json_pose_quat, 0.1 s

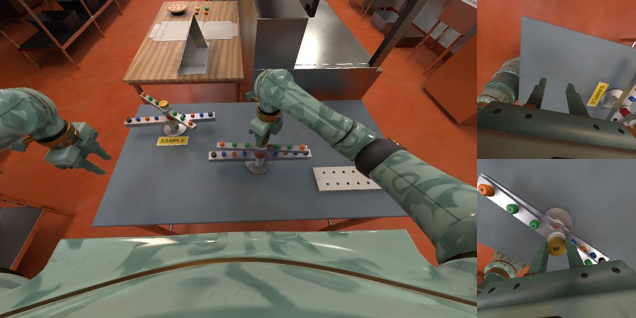R 446 -96 158, 0 0 -100, 74 -68 0, 33. L 350 396 188, 0 -2 -100, 100 1 0, 39. Base. Camera 102 -2 616, 51 -1 -86, -3 -100 0
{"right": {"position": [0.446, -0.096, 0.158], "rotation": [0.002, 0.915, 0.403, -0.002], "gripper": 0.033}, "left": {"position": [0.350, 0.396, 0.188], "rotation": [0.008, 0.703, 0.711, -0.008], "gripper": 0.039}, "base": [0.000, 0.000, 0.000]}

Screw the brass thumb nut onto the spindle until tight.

{"right": {"position": [0.446, -0.095, 0.158], "rotation": [0.003, 0.985, 0.174, 0.002], "gripper": 0.023}, "left": {"position": [0.350, 0.396, 0.187]}}
